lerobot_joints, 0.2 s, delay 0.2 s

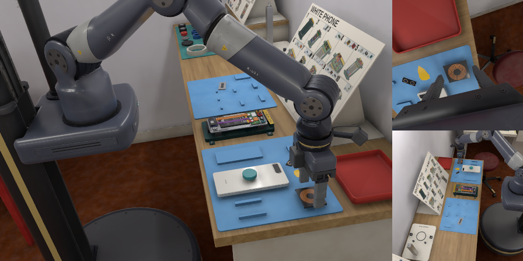R joints 34 69 52 0 58 -35, 560 -339 37, 1 0 -100, 2 -100 0, 71. Torso joints 505. Base. Camera 316 -914 593, 2 85 -53, 99 -10 -12
{"j1.pos": 34.2, "j2.pos": 68.8, "j3.pos": 52.3, "j4.pos": 0.1, "j5.pos": 58.4, "j6.pos": -35.4, "grip.pos": 65, "t1.pos": 504.9, "forward.pos": 0.0, "left.pos": 0.0, "turn_left.pos": 0.0}

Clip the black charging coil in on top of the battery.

{"j1.pos": 34.1, "j2.pos": 68.9, "j3.pos": 52.4, "j4.pos": 0.1, "j5.pos": 58.2, "j6.pos": -35.0, "grip.pos": 65, "t1.pos": 504.8, "forward.pos": 0.0, "left.pos": -0.1, "turn_left.pos": 0.0}
